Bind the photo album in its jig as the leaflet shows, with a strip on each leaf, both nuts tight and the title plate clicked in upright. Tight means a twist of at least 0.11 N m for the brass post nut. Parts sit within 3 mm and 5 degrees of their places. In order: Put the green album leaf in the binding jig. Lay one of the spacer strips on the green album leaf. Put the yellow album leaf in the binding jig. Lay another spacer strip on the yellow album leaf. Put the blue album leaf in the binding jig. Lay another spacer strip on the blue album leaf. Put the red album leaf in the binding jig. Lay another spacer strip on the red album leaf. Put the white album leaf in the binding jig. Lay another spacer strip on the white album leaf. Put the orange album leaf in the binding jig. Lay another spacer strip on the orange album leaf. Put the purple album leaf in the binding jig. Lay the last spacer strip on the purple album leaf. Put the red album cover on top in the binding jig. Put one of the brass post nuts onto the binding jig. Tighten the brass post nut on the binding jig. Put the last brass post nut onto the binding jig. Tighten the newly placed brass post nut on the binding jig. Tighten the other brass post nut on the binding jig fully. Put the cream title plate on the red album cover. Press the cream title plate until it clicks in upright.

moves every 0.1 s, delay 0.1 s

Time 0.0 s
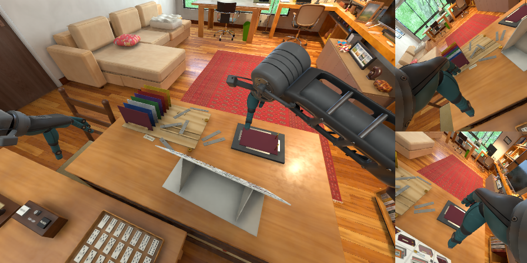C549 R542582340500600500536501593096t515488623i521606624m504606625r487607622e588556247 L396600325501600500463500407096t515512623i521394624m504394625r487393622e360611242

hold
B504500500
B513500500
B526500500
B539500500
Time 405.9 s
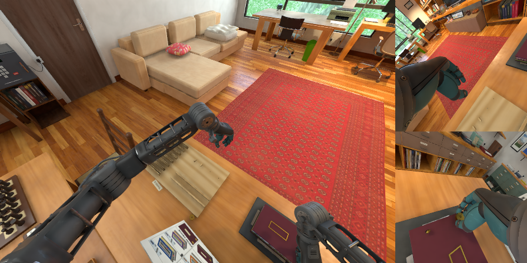C549 R597690258500600501498501400014t515533623i525563625m505562624r490542556e617611205 L527638353498600499409497458021t515471625i524436626m506435625r490459566e431615300

R499500499500520500500
R499500499500520500500
R499500499500520500500t505526490i496487496r500501500
R499500499500520501500
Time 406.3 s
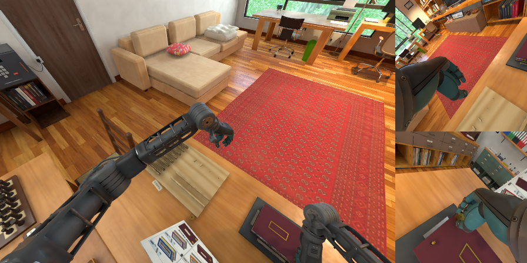C549 R597690258500600500469500405014t513533623i525563624m505562624r490542556e617612203 L527638353498600499409498458021t515471625i524436626m506435625r490459566e431615300

R498500499500518501500t507526489
R498500499500513500500
R497500500500508500500
R500500500500496500500t510527489i498487495
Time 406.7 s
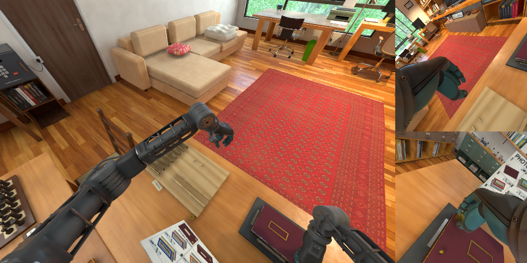C549 R597690258500600500447500415014t511533623i523563625m505562624r490543556e618612200 L527638353498600499409498458021t515471625i524436626m506435625r490459566e431615300

hold
hold
hold
hold
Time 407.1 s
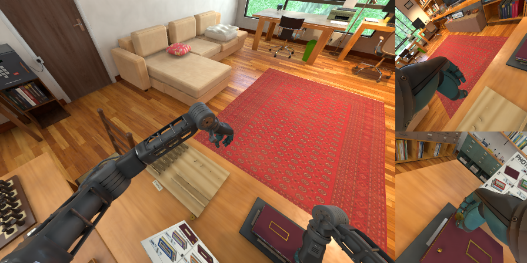C549 R597690258500600500450500413014t514533623i523564625m505561623r490543556e618612200 L527638353498600499409497458021t515471625i524436626m506435625r490459566e431615300

R501500499500506500500i498485495m501492497
R501500498500511500500
R501500498500513500500
R501500499500513500500
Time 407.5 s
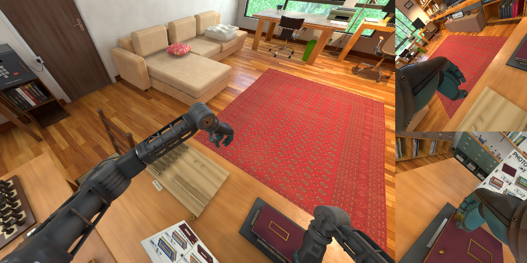C549 R597690258500600500444500417014t513533623i523564625m506562624r490543556e618612199 L527638353498600499409497458021t515471625i524436626m506435625r490459566e431615300

R501501499500509500500
Rt510526489m499490496
hold
Rt512526489
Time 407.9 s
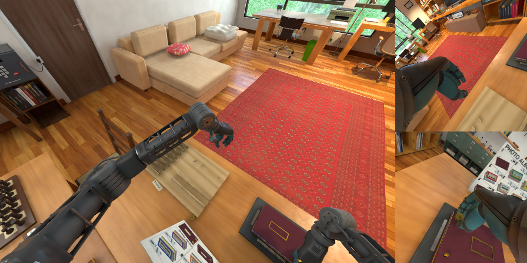C549 R597690258500600500434500425014t512534623i524564625m507562624r490543556e619612198 L527638353498600499409497458021t515471625i524436626m506435625r490459566e431615300

hold
hold
R501500499500497500500t506514495i499492497m500495498
R501500499500494500500t499500500i500499500m500500501
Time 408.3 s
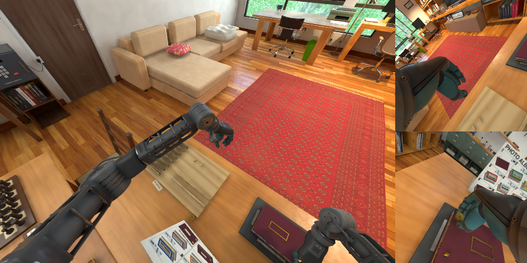C549 R597690258500600500434500425014t512534623i524564625m506562624r490543556e619612198 L527638353498600499409497458021t515471625i524436626m506435625r490459566e431615300

Rt499498500i500502500m500502500
R501499499t500496500i500504500m500504500
R501497499t501492500i500508500m500508500r500499502
R500493500t503491500i500506500m500508500r500498506
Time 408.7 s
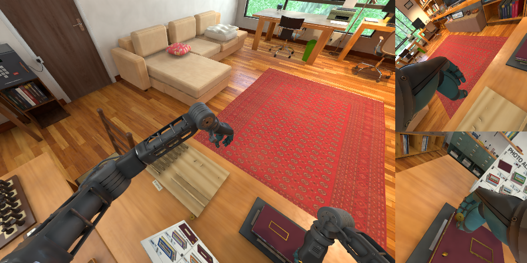C549 R597690258500600500438500421019t511531623i524566625m506564624r490543556e619612198 L527638353498600499409497458021t515471625i524436626m506435625r490459566e431615300

R500489501t503494501i500502501m500504501r500497507
R500486501r500498506
R500486500i500499500r500499504
R500488500r500500503
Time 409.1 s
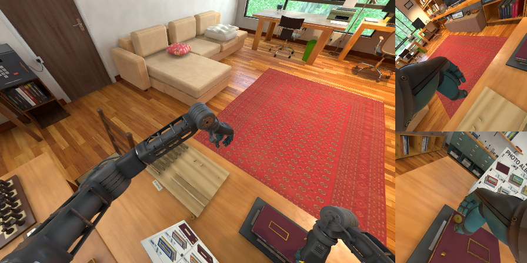C549 R597686258500600500438500422033t514522624i524571626m507571625r490540563e620610198 L527638353498600499409497458021t515471625i524436626m506435625r490459566e431615300

R500493500
hold
hold
hold
R495499502t501499500i500501500m500501500
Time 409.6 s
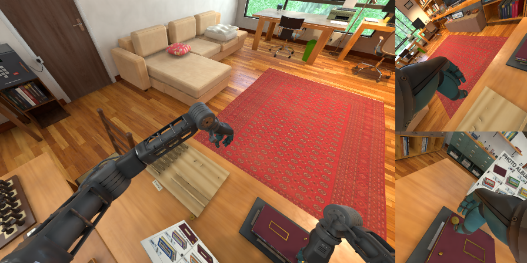C549 R597683258500600500438500421033t514522624i524570625m506571625r490540566e620609197 L527638353498600499409497458021t515471625i524436626m506435625r490459566e431615300

R488498505500501500500
R477496510500503500500
R467494514500505500500
R457492517500507500500
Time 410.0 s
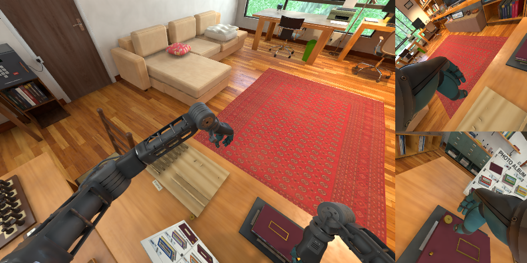C549 R591682260500600500436500423035t515522624i524571625m507572625r490540566e619610199 L527638353498600499409497458021t515471625i524436626m506435625r490459566e431615300

R451492520500508500500
R448494521500508500500
R448496521500508500500
R448497521501508501500
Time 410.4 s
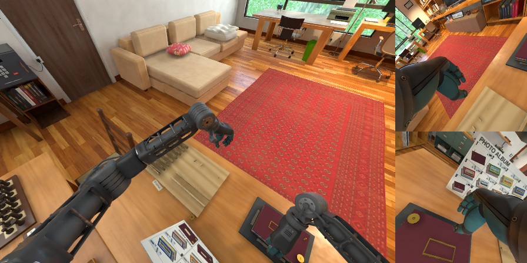C549 R570679268501600499428500431035t515522624i524571625m507572625r490540566e615614206 L527638353498600499409497458021t515471625i524436626m506435625r490459566e431615300

R448498521501508501500
R448500521500508501500
R449502521500508500500
R449503521500508500500
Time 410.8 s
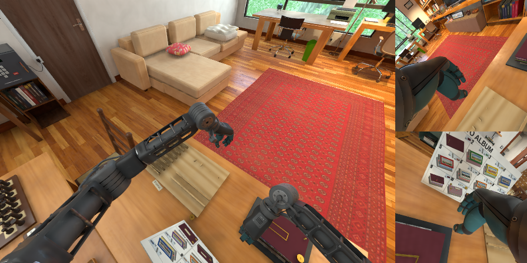C549 R548678277500600499420500440035t515522624i524571625m507572625r490540566e607620217 L527638353498600499409497458021t515471625i524436626m506435625r490459566e431614300

R448504521501508500500
R448505521501508500500
R449506520501507501500
R450508520500507501500
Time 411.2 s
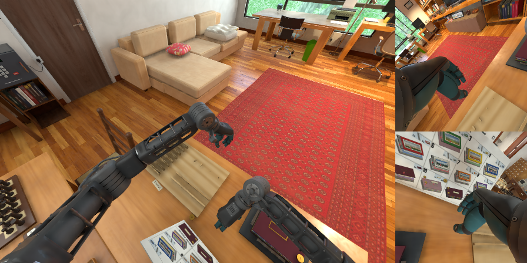C549 R527680286501600500414500449035t515522624i524571625m507572625r490540566e596624228 L527638353498600499409497458021t515471625i524436626m506435625r490459566e431614300

R449509520500508500500
R449510521501508500500
R450512520501508500500
R456512518501507500500
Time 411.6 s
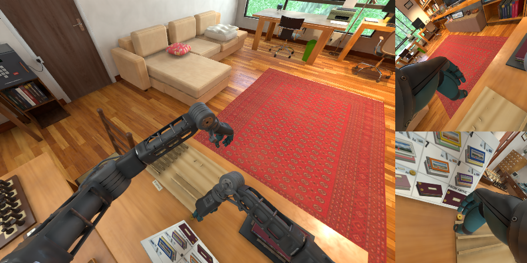C549 R505684294500600499409500459035t515522624i524571625m507572625r490540566e581627237 L527638353498600499409497458021t515471625i524436626m506435625r490459566e431615300

R463511515501506500500
R474508510501504500500
R484505506501503500500
R493502503
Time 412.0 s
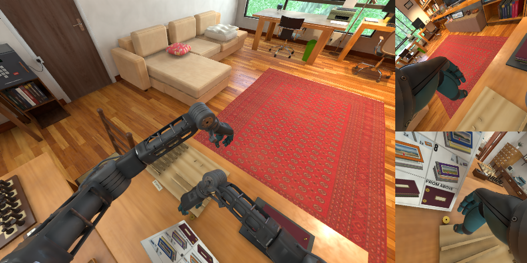C549 R491688300500600500406500466035t515522624i524571625m507572625r490540566e568628243 L527638353498600499409497458021t515471625i524436626m506435625r490459566e431614300

hold
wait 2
R500501499499502500500
R500503499498504500500
R501505498498508499500
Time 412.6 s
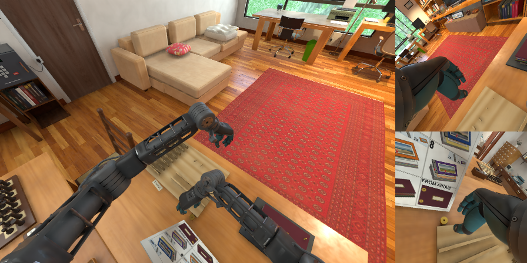C549 R490689300500600500405500468035t515522624i524571625m507572625r490540566e567629243 L527638353498600499409497458021t515471625i524436626m506435625r490459566e431615300

R501506497497512498500
R501507495496515497500
R501507496496516497500
R501507496496516497500
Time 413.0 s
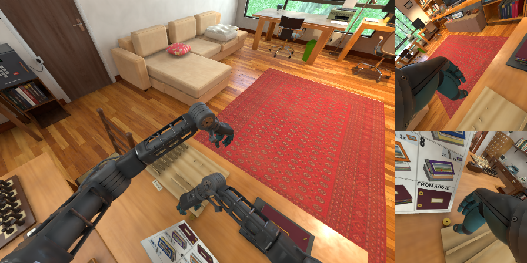C549 R491691299503600495401502483035t515522624i524571625m507572625r490540566e568630241 L527638353498600499409497458021t515471625i524436626m506435625r490459566e431615300

R501508495496516498500
R502509495496515498500
R502510496496513498500
R501512496497510498500
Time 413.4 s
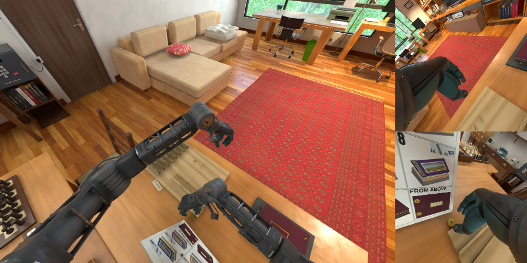C549 R491695297505599488400505506035t515522624i524571625m507572625r490540566e571633238 L527638353498600499409497458021t515471625i524436626m506435625r490459566e431615300

R501513496498506499500
R501510497
R500507499500501500500
hold
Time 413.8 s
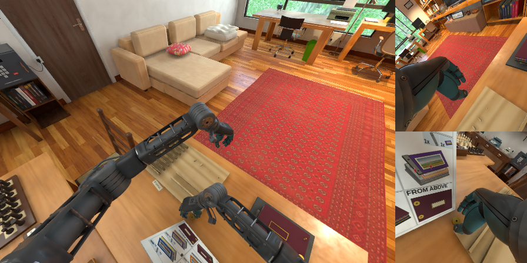C549 R492699295505599484402507516035t515522624i524571625m507572625r490540566e571634236 L527638353498600499409497458021t515471625i524436626m506435625r490459566e431615300

R500501500
hold
hold
hold
R500501500501502500500
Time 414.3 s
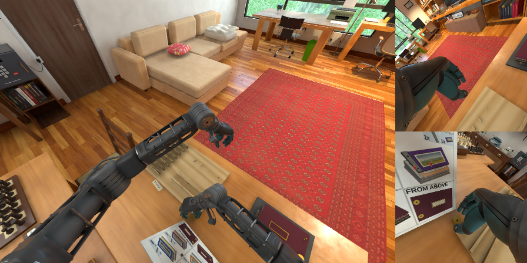C549 R492700295505599484402507516035t515522624i524571625m507572625r490540566e571635236 L527638353498600499409497458021t515471625i524436626m506435625r490459566e431615300

R500501500502504500500
R501500498503507500500
R501499498505510501500
R502500498507513501500
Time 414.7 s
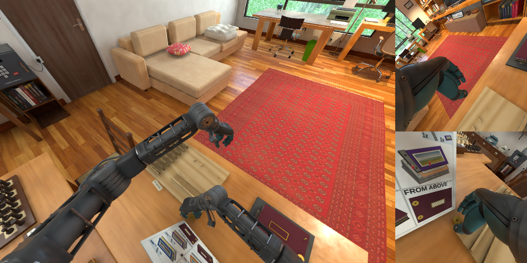C549 R492700295504599486403507522035t515522624i524571625m507572625r490540566e573635234 L527638353498600499409497458021t515471625i524436626m506435625r490459566e431615300

R501501498507514501500
R501500498507514501500
R501499499506512501500
R500499499504507501500
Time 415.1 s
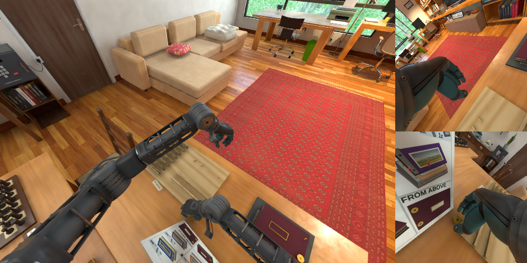C549 R492700294501600495409503541035t515522624i524571625m507572625r490540566e578638227 L527638353498600499409497458021t515471625i524436626m506435625r490459566e431615300

hold
R500500501501502500500
R500501500501502500500
R500501499501502500500
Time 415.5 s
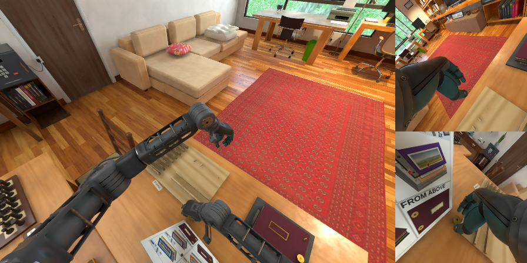C549 R492700295500600499412500548035t515522624i524571625m507572625r490540566e579640224 L527638353498600499409497458021t515471625i524436626m506435625r490459566e431615300

Re497505494
hold
hold
hold
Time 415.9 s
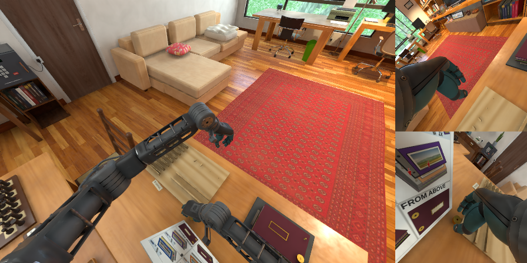C549 R492700294500600500413500549035t515522624i524571625m507572625r490540566e578641223 L527638353498600499409497458021t515471625i524436626m506435625r490459566e431615300

hold
hold
R500501500
R500503500500501500500
R500504499
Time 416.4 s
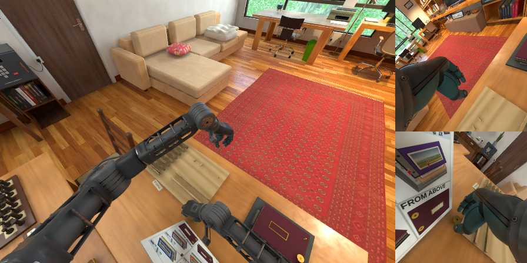C549 R492701294500600500413500549035t515522624i524571625m507572625r490540566e578641223 L527638353498600499409497458021t515471625i524436626m506435625r490459566e431615300

R500505499
R500505500
R500505500
R500505500
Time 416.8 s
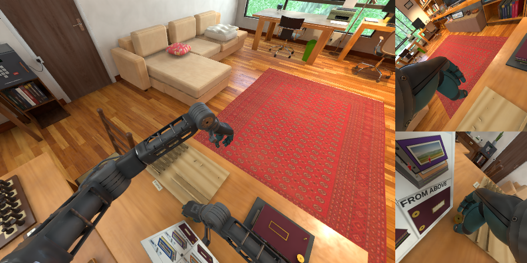C549 R492702294500600500413500550035t515522624i524571625m507572625r490540566e577642222 L527638353498600499409497458021t515471625i524436626m506435625r490459566e431615300

R500506500
R500506500
R500505500
R500504500
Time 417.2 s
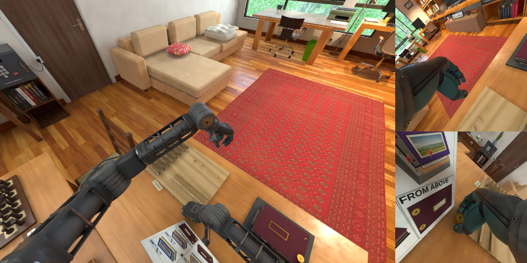C549 R492705294500600500413500550035t515522624i524571625m507572625r490540566e577642222 L527638353498600499409497458021t515471625i524436626m506435625r490459566e431615300

R500500500
Rt499501500i500501500
hold
R501500500
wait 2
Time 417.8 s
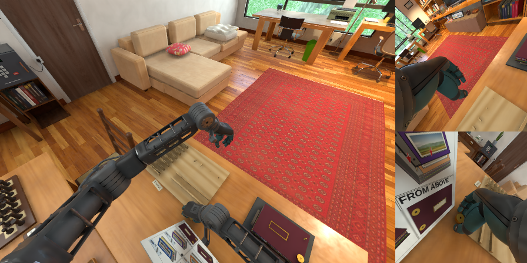C549 R492705294500600500413500550035t515522624i524572625m506572625r490540566e576642222 L527638353498600499409497458021t515471625i524436626m506435625r490459566e431615300

Rt500505500i500496500m500495500
hold
Rt500505500i500496500m500495500
Rt500505500i500496500m500495500
Rt500504500i500496500m500495500
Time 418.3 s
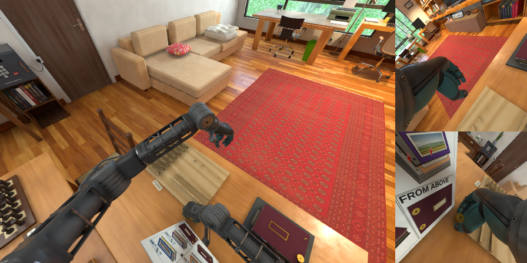C549 R492705294500600500413500550027t515526624i524568625m506567625r490540566e577642222 L527638353498600499409497458021t515471625i524436626m506435625r490459566e431615300

Rt500504500i500496500m500495500
Rt500505500i500496500m500497500
Rt500500499i500496500m500500499
Rt500500499i500495500
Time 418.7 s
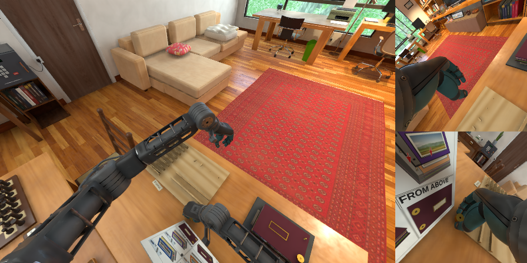C549 R492705294500600500413500550020t515528625i524564625m507563626r490540566e577642222 L527638353498600499409497458021t515471625i524436626m506435625r490459566e431615300

Rt500505499i500499500m500497499
Rt501512498i499498499m500494499r500500499
Rt501514497i499498498r500500497
Ri499496498m499494498
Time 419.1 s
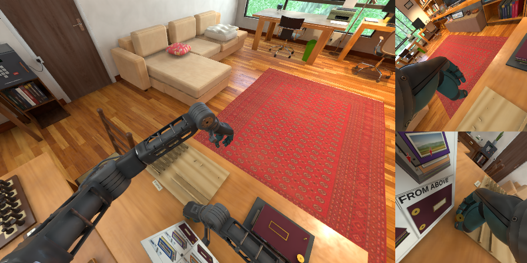C549 R492705294500600500413500550018t515529625i524562626m507562625r490540566e577642222 L527638353498600499409497458021t515471625i524436626m506435625r490459566e431615300

Rr500500497
Ri499495499m499493497r500500497
hold
Rt501512497r500500497
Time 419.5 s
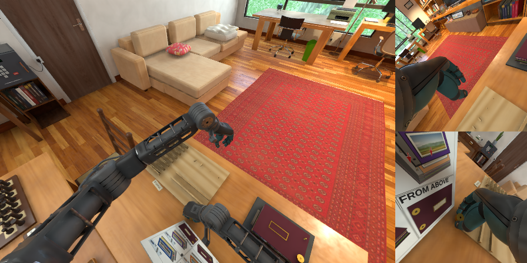C549 R492705294500600500413500550017t515530624i524563625m506562626r490540562e577642222 L527638353498600499409497458021t515471625i524436626m506435625r490459566e431615300

Ri499494498m500493497r500501497
R500499500
R500497500t501513496r500501498
R500492500m500493497r500501498
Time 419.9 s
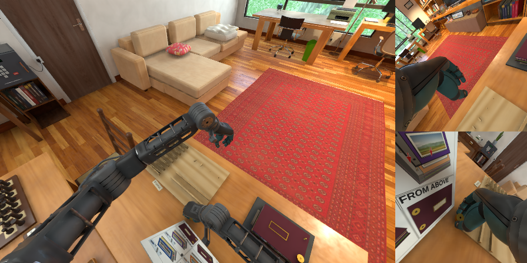C549 R492705294500600500413500550017t515530625i523562625m506562625r490541558e577642222 L527638353498600499409497458021t515471625i524436626m506435625r490459566e431615300

R502488500t501514496
R508483499500499500500m500492497r500501499
R516479497500497500500r500501499
R528477495500496500500
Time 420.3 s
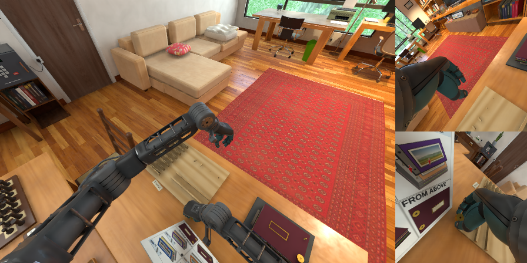C549 R494700294500600500413500550017t515530624i523562625m506562625r490542556e579641222 L527638353498600499409497458021t515471625i524436626m506435625r490459566e431615300

R539478493500495500500t500515496
R547479491500494500500e538481487
R551480491499493500500
R553482491499493500500
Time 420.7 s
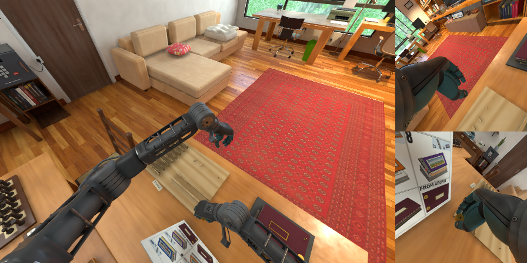C549 R508691291500600501410500543017t515530624i523562625m506562625r490543556e592636217 L527638353498600499409498458021t515471625i524436626m506435625r490459566e431615300

R554484490500493500500
R554485489500493500500
R554486490499493500500
R554487491499493500500
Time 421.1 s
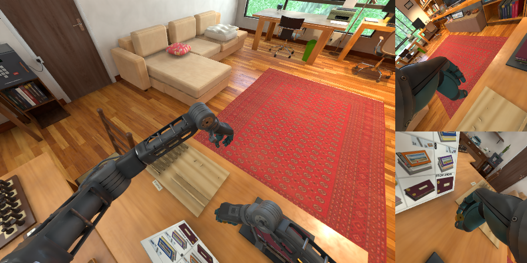C549 R531683287500600501406500534017t515530624i523562625m506562625r490543556e605627209 L527638353498600499409498458021t515471625i524436626m506435625r490459566e431615300

R555488491500493500500
R555490489500492500500
R555491489499493500500
R555492490499493500500
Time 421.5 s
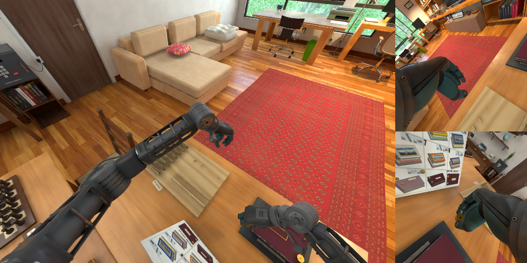C549 R554678283500600501403499523017t515530624i523562625m506562625r490543556e614619200 L527638353498600499409498458021t515471625i524436626m506435625r490459566e431615300

R556493490500493499500t501515496m499491496
R556494489500493499500
R556496489499493500500
R555498489499493500500
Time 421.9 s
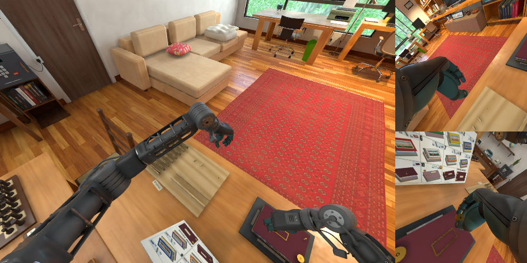C549 R577675279500600501401500513017t515530625i523562625m506562625r490543556e619612193 L527638353498600499409498458021t515471625i524436626m506435625r490459566e431615300

R553500490500493500500
R550503491500493499500
R543506492499494499500
R531510494499496499500
